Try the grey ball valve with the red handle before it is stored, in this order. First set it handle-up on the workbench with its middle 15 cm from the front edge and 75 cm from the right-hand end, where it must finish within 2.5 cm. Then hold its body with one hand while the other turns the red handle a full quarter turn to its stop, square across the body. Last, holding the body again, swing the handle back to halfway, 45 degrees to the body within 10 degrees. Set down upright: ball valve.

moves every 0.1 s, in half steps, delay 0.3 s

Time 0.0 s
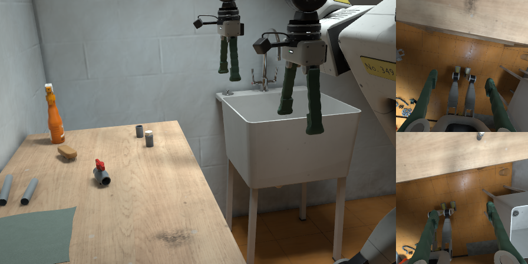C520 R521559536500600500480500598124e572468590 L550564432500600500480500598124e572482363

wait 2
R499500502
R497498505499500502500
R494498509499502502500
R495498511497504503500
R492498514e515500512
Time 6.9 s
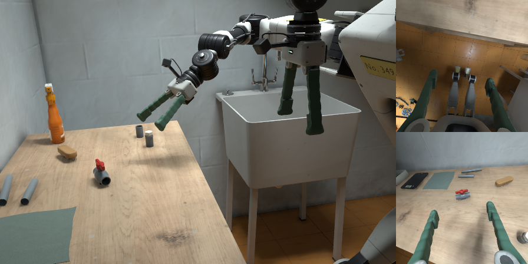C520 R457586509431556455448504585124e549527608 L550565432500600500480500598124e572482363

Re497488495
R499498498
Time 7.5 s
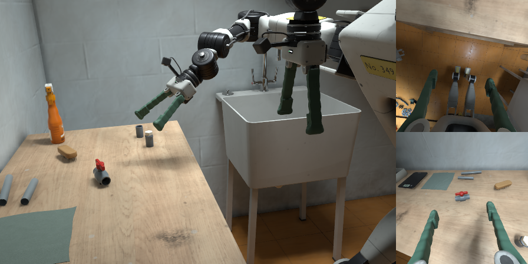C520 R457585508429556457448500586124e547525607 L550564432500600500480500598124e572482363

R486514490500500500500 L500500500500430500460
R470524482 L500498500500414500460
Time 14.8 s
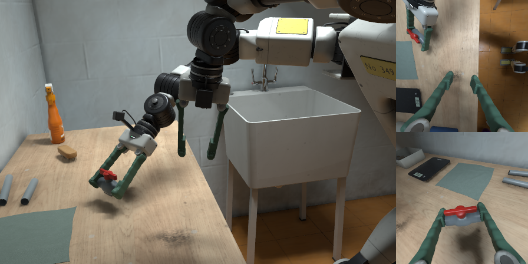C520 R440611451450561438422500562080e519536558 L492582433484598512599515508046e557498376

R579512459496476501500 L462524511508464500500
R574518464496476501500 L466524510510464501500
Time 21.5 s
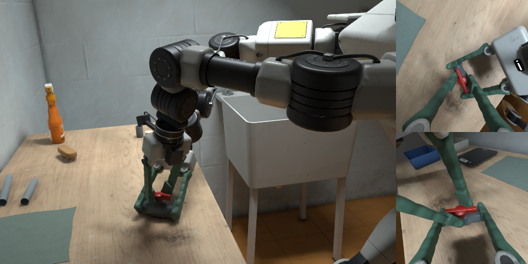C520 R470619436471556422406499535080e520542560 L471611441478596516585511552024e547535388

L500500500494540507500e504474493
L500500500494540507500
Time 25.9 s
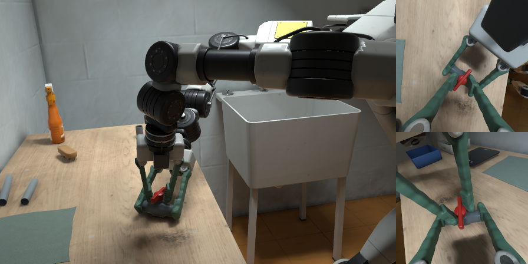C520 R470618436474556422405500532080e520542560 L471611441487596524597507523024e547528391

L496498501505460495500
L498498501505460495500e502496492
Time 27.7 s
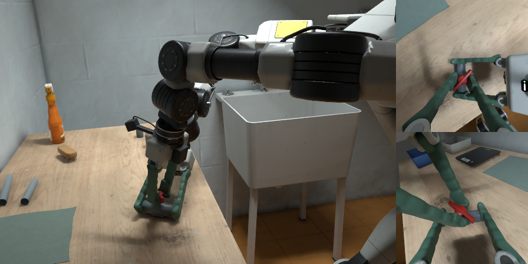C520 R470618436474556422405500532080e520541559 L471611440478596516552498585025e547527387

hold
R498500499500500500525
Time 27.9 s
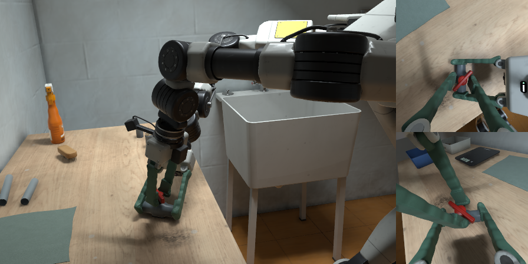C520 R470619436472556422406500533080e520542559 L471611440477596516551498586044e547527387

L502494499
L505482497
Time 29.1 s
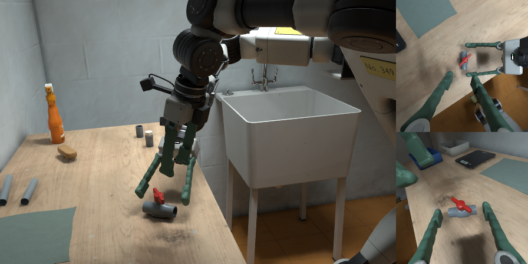C520 R474610446472556422406500534105e523535571 L485584429477596516550498586048e557504368

R517450546 L500498500
R511466530e519476530
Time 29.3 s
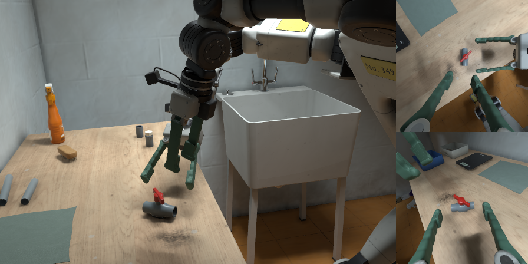C520 R476605452472556422406499534105e525533575 L487583428477596516550497586048e558503367

R505482514
hold
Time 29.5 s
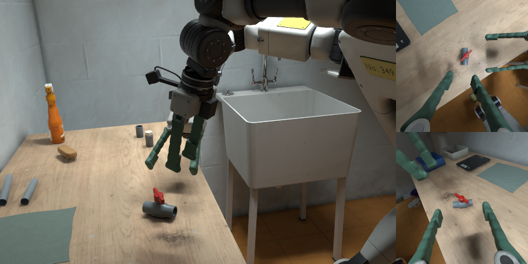C520 R478599458472556422406500534105e529530583 L487582427477596516550497586048e558502366

R500502500
hold
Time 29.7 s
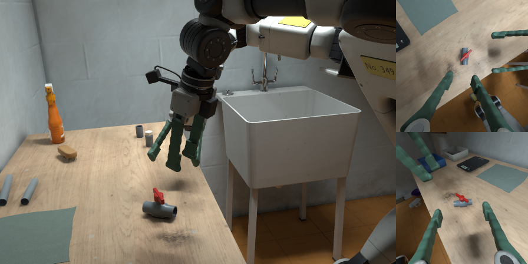C520 R479595461472556422406500534105e531527586 L487582428477596516550497586048e558502366

hold
hold
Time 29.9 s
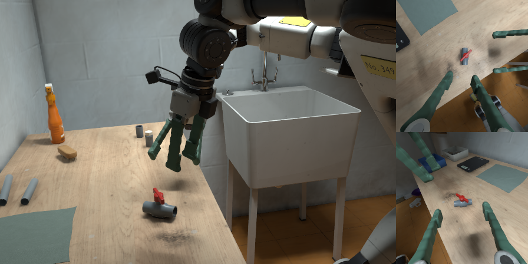C520 R479595461472556422406500533105e531526587 L487582428478596516550497586048e558502367

R500500500
hold
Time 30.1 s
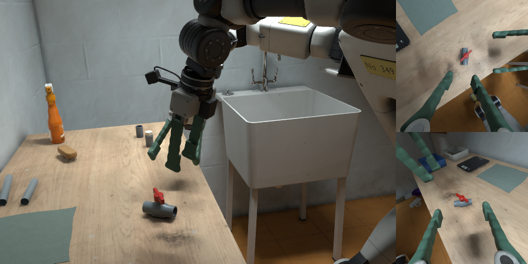C520 R479595461472556422406500533105e531527587 L487582428478596516550497586048e558502367

hold
hold
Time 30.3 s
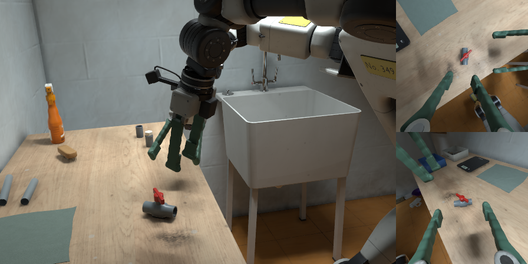C520 R479595461472556422406500533105e531527587 L487582428478596516550497586048e558502366

hold
hold
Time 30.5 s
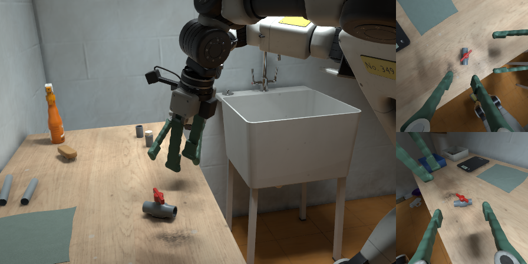C520 R479595461472556422406500533105e531527587 L487582427478596516550497586048e558502366

hold
hold
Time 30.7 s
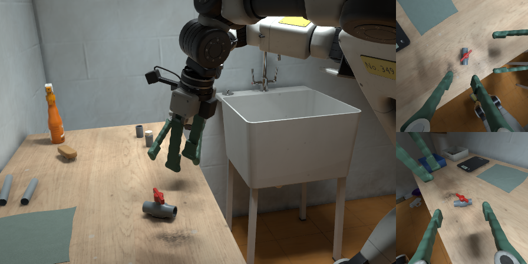C520 R479595461472556422406500533105e531527587 L487582427478596516550497586048e558502366

done
